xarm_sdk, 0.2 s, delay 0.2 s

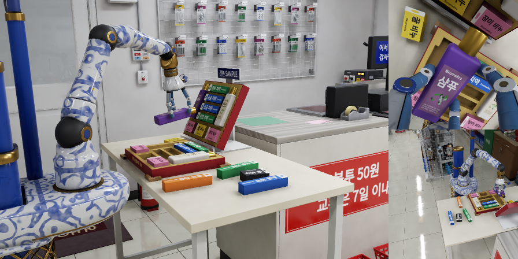R 530 242 195, 15 2 -99, -1 -100 -2, 73, tips 0 -40 154, 39 26 154, -39 25 154. Base. Camera -121 -1211 436, 44 88 -20, 89 -45 -3
arm.set_servo_cartesian([530.4, 242.2, 195.0, -178.7, -8.6, -0.6])
arm.set_gripper_position(439)
arm.move_thumb(0.0, -40.1, 154.3)
arm.move_index(39.2, 26.3, 153.9)
arm.move_middle(-39.2, 25.4, 154.0)
base.move(0.0, 0.0, 0.0)

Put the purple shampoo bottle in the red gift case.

arm.set_servo_cartesian([504.5, 269.3, 111.1, -179.6, 0.3, -1.0])
arm.set_gripper_position(350)
arm.move_thumb(0.0, -24.7, 152.2)
arm.move_index(33.2, 16.0, 153.5)
arm.move_middle(-32.5, 16.2, 153.4)
